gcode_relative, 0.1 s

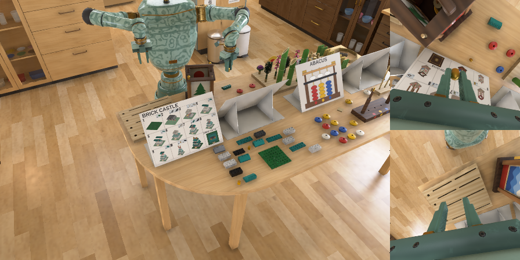R 406 -206 334, 1 0 -100, -1 100 0, 32. L 561 267 298, 0 0 -100, -45 89 0, 17. Base. Camera 1953 -243 1209, -71 15 -69, 23 97 -2

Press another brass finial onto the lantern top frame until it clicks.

T2 G91 G1 X-3.4 Y-21.5 Z1.9 A0.0 B0.0 C0.0 S0.1
